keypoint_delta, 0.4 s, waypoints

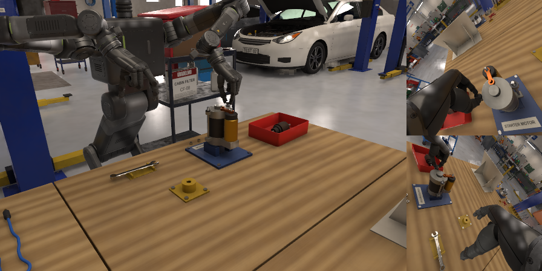R -198 231 871, 0 100 0, 97 0 -23, 92, tips 15 -7 124, 24 100 125, 6 100 125, -10 40 66, -22 39 59. L 87 312 1073, 1 100 -1, -77 1 64, 1, tips 15 -36 124, 16 -58 126, 7 -45 63, -10 -43 56, -22 -42 51. Base. Camera 1312, -1 39 92, 100 2 0

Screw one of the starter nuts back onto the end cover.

R500500501501499499501499499t500500500i500500500m500500500r500500500l500500500 L502502501508500502483500496t501487496i502514494m500500500r500500500l501501500 B500500500
